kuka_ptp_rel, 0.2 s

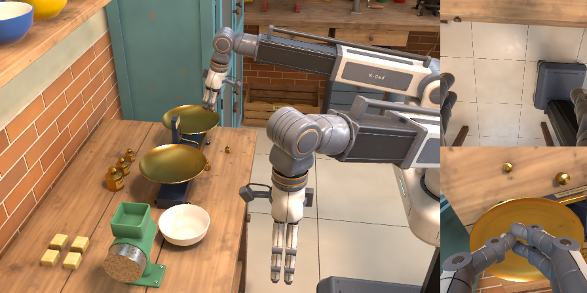R joints 0 99 211 -3 -87 -77, 724 -183 175, 20 -5 -98, 23 97 0, 0, tips 0 -6 144, 12 4 146, -12 5 145. L joints 40 112 161 0 -112 50, 462 520 284, 0 0 -100, 0 -100 0, 126, tips 0 75 145, 12 -74 147, -12 -74 147. Torso joints 664. Camera 479 1120 896, 14 -82 -55, -99 -15 -1

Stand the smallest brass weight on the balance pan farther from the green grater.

R: PTP_REL {A1 -0.52, A2 -0.29, A3 -36.1, A4 0.20, A5 0.81, A6 -0.64}
R: GRIP(30.4)
R: SET_thumb({thumb_x 0.0, thumb_y -15.3, thumb_z 1.8})
R: SET_index({index_x 0.0, index_y 12.2, index_z 1.0})
R: SET_middle({middle_x 0.0, middle_y 11.6, middle_z 0.2})
